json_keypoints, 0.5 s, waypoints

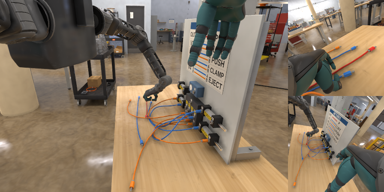R 512 -244 513, -17 7 -98, 39 92 0, 96, tips 15 -12 123, 21 106 124, 4 106 125, -13 107 122. L 243 547 35, -3 27 -96, 100 10 -1, 9, tips 17 -30 106, 18 -64 108, 7 -43 74, -10 -40 66. Base. Camera 478 -629 575, -22 90 -38, 97 24 0
{"right": {"points": [531.6, -251.9, 631.4, 489.1, -297.2, 513.4, 534.3, -190.4, 513.2], "thumb": [15.0, -12.1, 123.1], "index": [21.1, 105.7, 124.2], "middle": [4.0, 106.3, 125.3], "ring": [-12.5, 106.7, 121.6]}, "left": {"points": [246.9, 515.2, 151.0, 257.6, 548.8, 35.3, 228.7, 546.1, 35.5], "thumb": [17.4, -29.7, 106.5], "index": [17.5, -64.4, 108.0], "middle": [6.5, -43.1, 74.2], "ring": [-9.7, -40.2, 66.0]}, "base": [0.0, 0.0, 0.000]}

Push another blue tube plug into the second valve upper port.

{"right": {"points": [531.7, -251.5, 631.3, 489.2, -296.7, 513.3, 534.4, -189.9, 513.1], "thumb": [14.9, -12.0, 123.1]}, "left": {"points": [246.2, 520.5, 144.4, 257.2, 554.0, 28.7, 228.3, 551.5, 28.9], "thumb": [17.7, -29.5, 106.4], "index": [17.4, -64.2, 108.0], "middle": [6.5, -43.3, 73.7], "ring": [-9.8, -40.2, 65.4]}}
